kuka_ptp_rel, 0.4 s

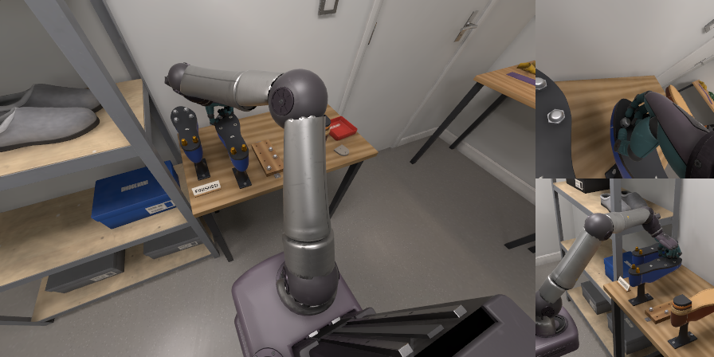R joints 13 38 43 72 -63 76 89, 657 31 166, 0 0 -100, 60 -80 0, 12, tips 18 28 106, 18 67 108, 7 43 72, -10 41 63, -22 40 56. Torso joints 509. Base. Camera 11 124 627, 56 -25 -79, -40 -91 0

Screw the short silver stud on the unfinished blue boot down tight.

PTP_REL {A1 22.14, A2 3.23, A3 19.50, A4 6.70, A5 7.63, A6 -22.18, A7 -49.55}
GRIP(12.6)
SET_ring({ring_x 0.0, ring_y -0.1, ring_z 1.4})
SET_little({little_x 0.0, little_y 0.0, little_z 1.0})
SET_torso({t1 -1.4})
